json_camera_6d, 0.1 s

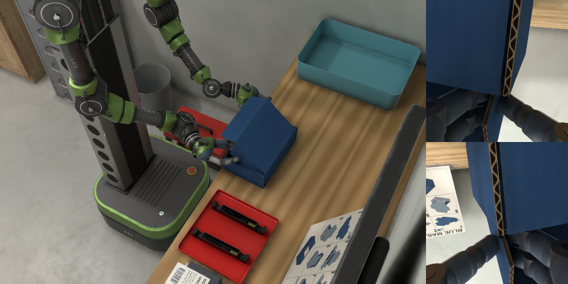R 80 51 1717, 95 26 -19, 32 -78 54, 0, tips 0 -5 145, 12 9 147, -12 11 145. L 203 -107 1826, 68 60 -42, 73 -57 38, 0, tips 0 8 144, 12 -7 146, -12 -7 145. Base. Camera 1522, -5 -59 -80
{"right": {"position": [0.080, 0.051, 1.717], "rotation": [0.012, 0.571, 0.821, 0.319, -0.780, 0.539], "gripper": 0.000, "thumb": [0.000, -0.005, 0.145], "index": [0.012, 0.009, 0.147], "middle": [-0.012, 0.011, 0.145]}, "left": {"position": [0.203, -0.107, 1.826], "rotation": [0.012, 0.570, 0.821, 0.730, -0.566, 0.382], "gripper": 0.000, "thumb": [0.000, 0.008, 0.144], "index": [0.012, -0.007, 0.146], "middle": [-0.012, -0.007, 0.145]}, "base": [0.000, 0.000, 0.000]}

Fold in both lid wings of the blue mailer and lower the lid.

{"right": {"position": [0.080, 0.054, 1.724], "rotation": [0.048, 0.611, 0.790, 0.313, -0.761, 0.569], "gripper": 0.000, "thumb": [0.000, 0.011, 0.137], "index": [0.012, -0.008, 0.139], "middle": [-0.012, 0.007, 0.144]}, "left": {"position": [0.202, -0.103, 1.833], "rotation": [0.071, 0.581, 0.811, 0.736, -0.579, 0.350], "gripper": 0.000, "thumb": [0.000, -0.005, 0.137], "index": [0.012, 0.010, 0.137], "middle": [-0.012, -0.005, 0.145]}, "base": [0.000, 0.000, 0.000]}
